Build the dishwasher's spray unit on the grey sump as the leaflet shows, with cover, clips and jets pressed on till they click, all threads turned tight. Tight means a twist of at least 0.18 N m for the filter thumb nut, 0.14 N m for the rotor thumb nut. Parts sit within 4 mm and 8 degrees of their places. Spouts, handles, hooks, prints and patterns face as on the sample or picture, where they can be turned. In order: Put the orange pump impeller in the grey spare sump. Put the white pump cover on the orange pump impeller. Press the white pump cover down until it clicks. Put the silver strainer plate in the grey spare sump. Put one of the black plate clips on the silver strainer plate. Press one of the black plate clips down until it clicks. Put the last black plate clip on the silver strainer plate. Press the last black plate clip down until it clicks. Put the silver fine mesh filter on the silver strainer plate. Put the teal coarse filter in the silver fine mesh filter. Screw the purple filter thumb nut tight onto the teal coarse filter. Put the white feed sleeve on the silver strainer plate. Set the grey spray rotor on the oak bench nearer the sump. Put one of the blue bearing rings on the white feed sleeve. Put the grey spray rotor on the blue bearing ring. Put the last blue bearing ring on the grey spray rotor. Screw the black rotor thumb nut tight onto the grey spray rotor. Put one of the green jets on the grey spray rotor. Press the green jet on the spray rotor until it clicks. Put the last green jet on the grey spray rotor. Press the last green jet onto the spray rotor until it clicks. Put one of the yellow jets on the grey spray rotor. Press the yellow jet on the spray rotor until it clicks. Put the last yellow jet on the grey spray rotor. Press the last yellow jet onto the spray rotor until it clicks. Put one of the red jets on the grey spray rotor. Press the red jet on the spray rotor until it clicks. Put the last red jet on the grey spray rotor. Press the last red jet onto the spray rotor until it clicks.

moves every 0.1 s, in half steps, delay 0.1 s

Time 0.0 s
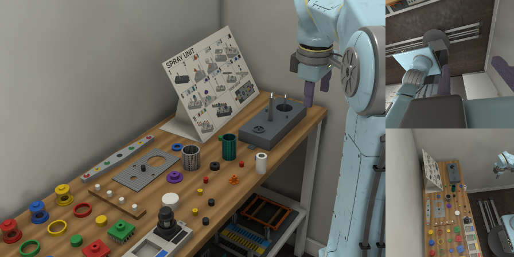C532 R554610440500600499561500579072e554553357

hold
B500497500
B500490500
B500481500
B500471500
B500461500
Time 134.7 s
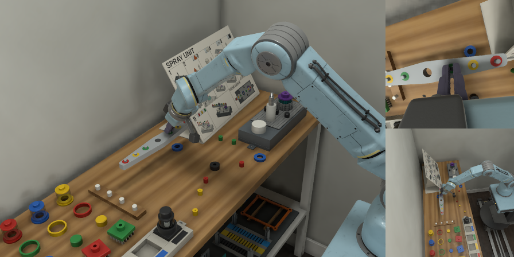C532 R478676524460585534564500577006e546584460

R600472520500498500500
R598472532
R597474540
R594476543
R591476549498498500500
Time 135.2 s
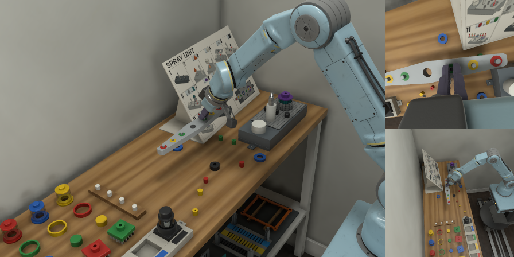C532 R504668533460585534564499577006e567573467

R590476555
R587476556
R586476554500500500500
R586476556
R587476558500498500500
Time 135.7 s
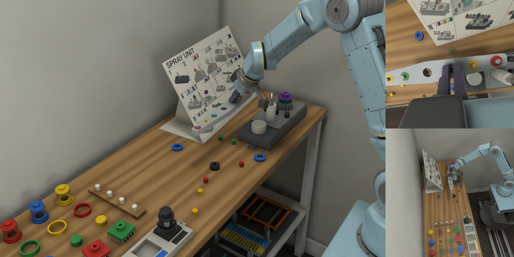C532 R528662548459585533563500578006e586569475

R586476556
R586476554
R584476556
R586476556500498500500
R582482553e535510518
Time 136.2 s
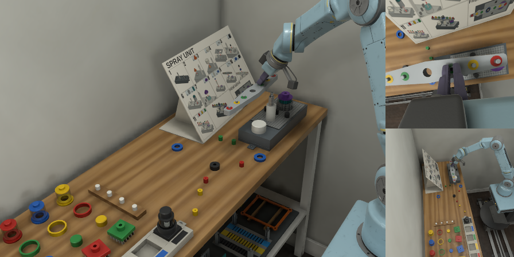C532 R554654565458585532561500579006e600570481

R577498548
R558514539
R533522522
R509524506
R500518500
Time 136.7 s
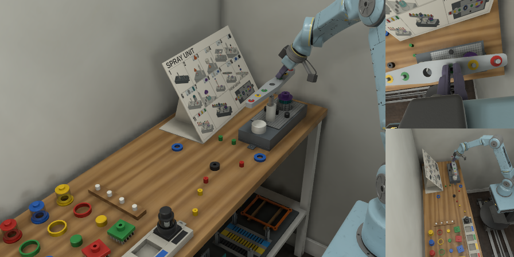C532 R565658572458585532561500579006e605573486

R500510500
hold
hold
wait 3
R500512502
R500526502
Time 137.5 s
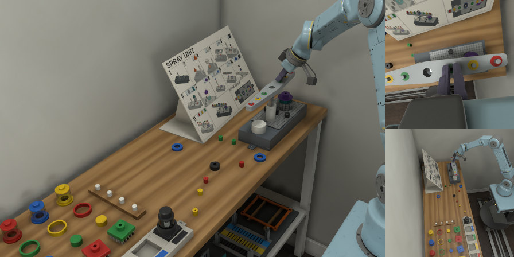C532 R565660572458585532561500579006e605574487

R500526502
R500518500
R500522500
R500530500
R500528500
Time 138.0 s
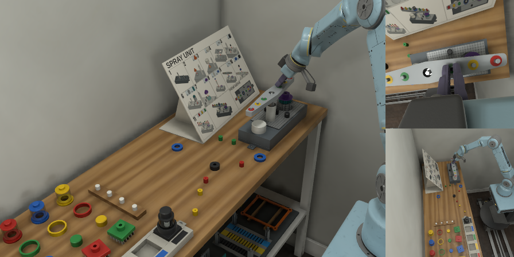C532 R565667572458585532561500579006e606577491

R500518500
hold
R500502500
hold
hold
R500492500
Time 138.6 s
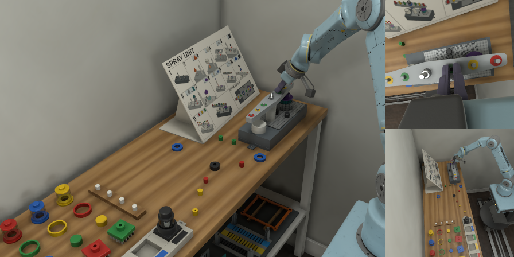C532 R565670572458585532561500579006e607578492

R500482500
R500470500
R500464500
R500458498
R497456495
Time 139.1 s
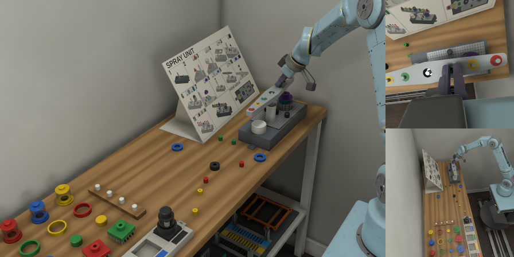C532 R565662572458585532561500579006e606575488

R477466484
R453480469
R431492455
R420496447
R413506442
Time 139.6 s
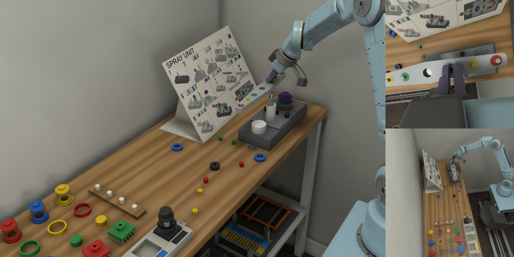C532 R551657563459585532561500579006e599570481

R413518442500498500500
R418528445
R418534447
R418538447
R422542448
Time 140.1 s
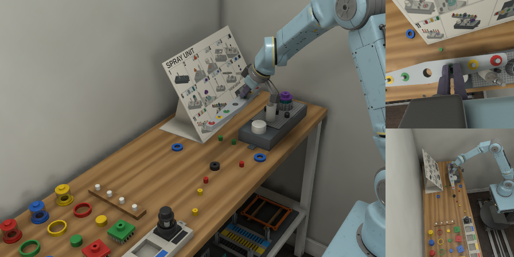C532 R526666546459585532561500580006e586571477

R426544448
R422546447
R422548449
R424548450
R424548450500500502500
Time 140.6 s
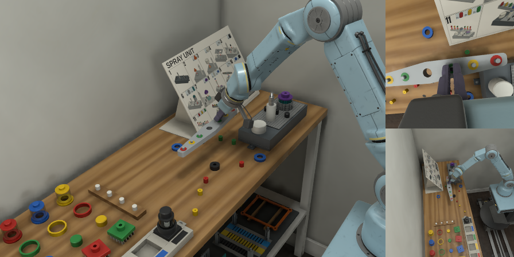C532 R507678533459585532561500579006e569576474

R424548450
R424548450
R426548450
R436544458
R449542467
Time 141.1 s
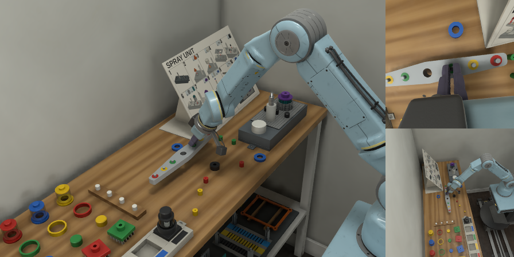C532 R487691520458585532561500579006e551585469

R473534481
R491530492
R500522500
R502518500
R500510500
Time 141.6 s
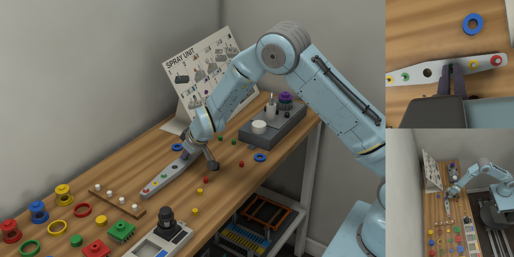C532 R484699518458585532561500579006e546591470

R500504500
hold
R500504500
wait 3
R500504500500500498510
R500504500500500498507
hold
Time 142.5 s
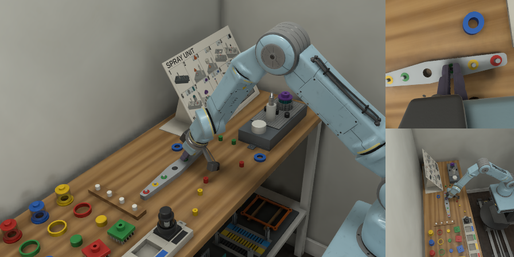C532 R484699518458585532561500579010e546591470

hold
R500494500
R498482498
R515478497496506497500
R544486502491518492500
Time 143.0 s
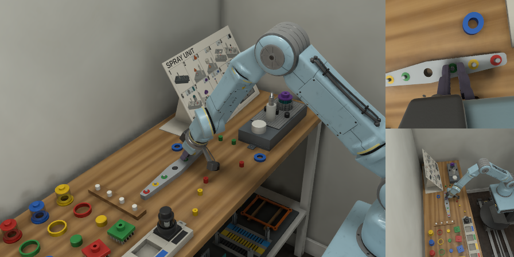C532 R485697517460586532562500578014e546589468

R576496505486532485500
R598500507481540482500
R608500507475544481500e487492459
R614504508473546481500e488496474
R611504506473546483535
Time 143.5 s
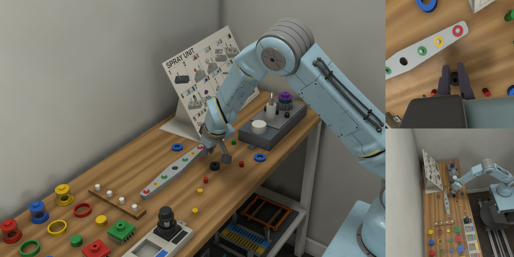C532 R507696519482595526583501555014e544586458

R613504506470546487500
R609504505470544488500
R603502504471542491500
R579506504477532494500
R546514502486518498500
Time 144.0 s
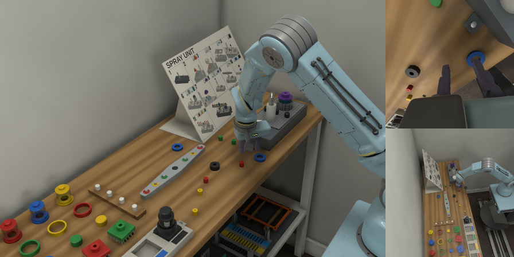C532 R537697521499600503599501515049e548585465

R518516501494508499500
hold
R500504500
hold
hold
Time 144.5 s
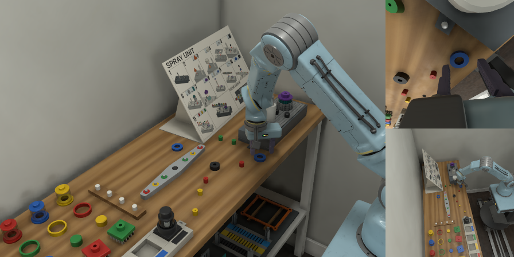C532 R540699520499600500599501512049e548586467

hold
R498510500
R496520499
R498522500
R500518500
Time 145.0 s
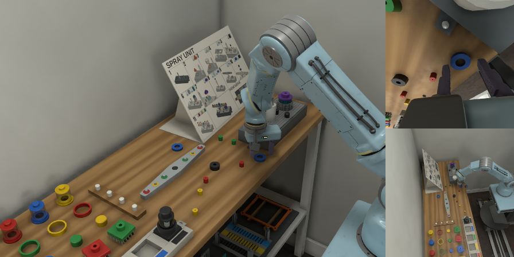C532 R539702520500600500599500512049e547588468

R500510500
hold
hold
R500500500500500500484
hold
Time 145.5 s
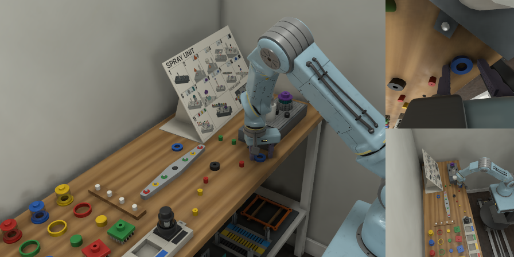C532 R539704520499600500599501512046e547588469

hold
hold
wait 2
R500500500500500500490
hold
hold
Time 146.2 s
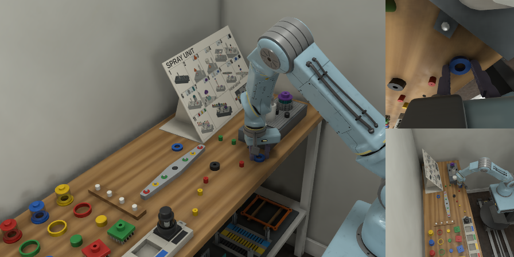C532 R539704520499600500599501512037e547588469

hold
hold
hold
R500480502
R501458504
R507434516
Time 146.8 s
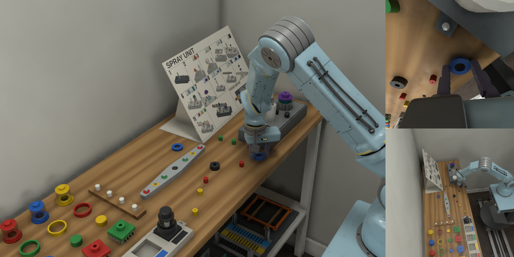C532 R539700521500600500599500512036e548586467

R513422531
R518424548
R522430561e521490510
R524436569
R525438567
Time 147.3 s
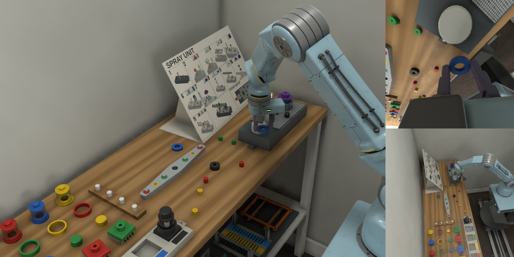C532 R544680534500600500599500512036e555581468

R526440570
R526440570
R524440569
R525442567
R523460563
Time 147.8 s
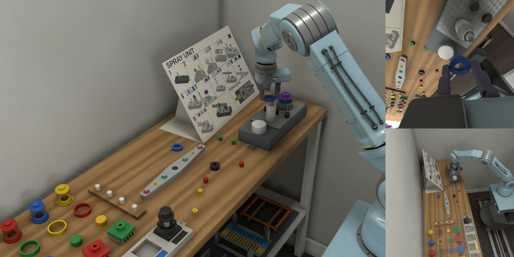C532 R551663553500600500599500512036e562582477

R521482554
R510506534
R504516513
R500516500
R500510500
